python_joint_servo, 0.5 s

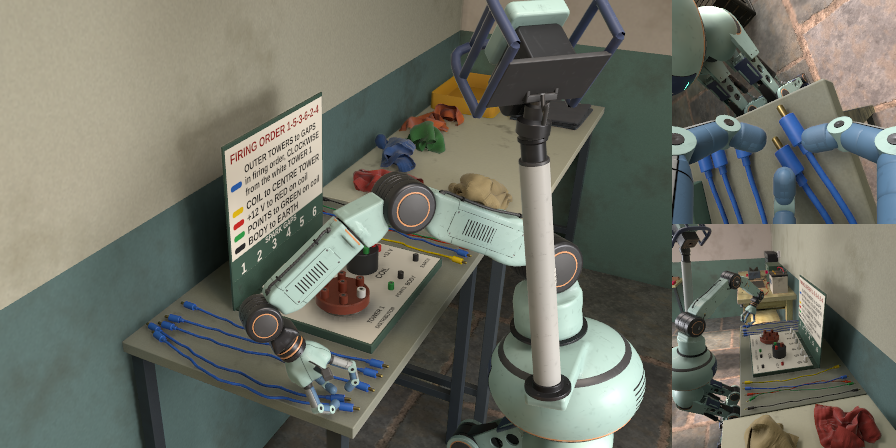R joints -49 48 73 3 88 16, 250 382 36, -51 -33 -79, 66 44 -61, 32, tips 0 -23 133, 20 12 133, -22 13 133. Torso joints 193. Base. Camera -289 1432 1048, 41 -78 -47, -88 -47 0
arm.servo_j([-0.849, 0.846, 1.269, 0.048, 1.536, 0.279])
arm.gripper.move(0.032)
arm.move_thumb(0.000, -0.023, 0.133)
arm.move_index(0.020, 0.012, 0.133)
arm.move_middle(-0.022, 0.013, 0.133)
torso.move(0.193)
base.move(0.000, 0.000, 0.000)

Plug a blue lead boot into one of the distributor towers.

arm.servo_j([-0.729, 0.771, 1.387, 0.180, 1.391, 0.237])
arm.gripper.move(0.015)
arm.move_thumb(0.000, -0.019, 0.132)
arm.move_index(0.013, 0.008, 0.131)
arm.move_middle(-0.014, 0.008, 0.131)
